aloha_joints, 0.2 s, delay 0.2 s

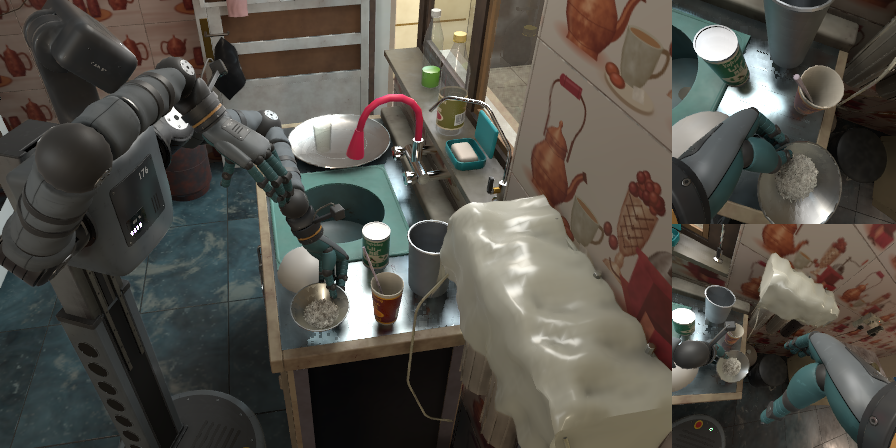R joints 140 9 -89 110 -76 89 -79, 319 62 1205, 0 0 -100, 100 0 0, 96, tips 15 -12 123, 21 106 124, 4 106 125, -13 107 122, -28 104 102. L joints 43 61 -70 120 38 -66 143, 421 161 866, 24 -64 -73, -40 -75 53, 0, tips 14 -42 124, 20 -53 126, 3 -53 125, -12 -47 121, -27 -49 110. Torso joints 770. Camera 700 -629 1763, -25 73 -64, 95 30 -3
[0.748, 1.057, -1.229, 2.091, 0.666, -1.147, 2.504, 0.00, 0.014, -0.042, 0.124, 0.020, -0.053, 0.126, 0.003, -0.053, 0.125, -0.012, -0.047, 0.121, -0.027, -0.049, 0.110, 2.452, 0.164, -1.550, 1.919, -1.333, 1.547, -1.385, 1.00, 0.015, -0.012, 0.123, 0.021, 0.106, 0.124, 0.004, 0.106, 0.125, -0.013, 0.107, 0.122, -0.028, 0.104, 0.102, 0.770]

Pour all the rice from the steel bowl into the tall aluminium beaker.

[0.905, 1.168, -1.132, 2.311, 0.819, -1.438, 2.618, 0.00, 0.021, -0.079, 0.102, 0.019, -0.030, 0.114, 0.005, -0.043, 0.119, -0.012, -0.044, 0.120, -0.027, -0.049, 0.110, 2.450, 0.164, -1.552, 1.923, -1.335, 1.545, -1.382, 1.00, 0.015, -0.012, 0.123, 0.021, 0.106, 0.124, 0.004, 0.106, 0.125, -0.013, 0.107, 0.122, -0.028, 0.104, 0.102, 0.771]
